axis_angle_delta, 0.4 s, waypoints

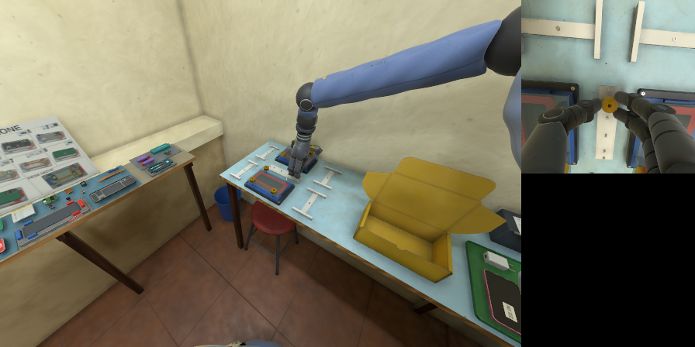R 804 -92 46, 0 0 -100, -87 49 0, 18, tips 0 -21 176, 15 19 178, -15 19 178. Base. Camera 142 6 580, 76 10 -65, 12 -99 0

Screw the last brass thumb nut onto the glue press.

position: -0.3 0.2 3.9; rotation: 0.00 0.00 1.00 38.4; gripper: 0.3; thumb: 0.0 0.9 -0.3; index: 0.0 -0.6 -0.2; middle: 0.0 -0.7 -0.2
base: 0.0 0.0 0.0
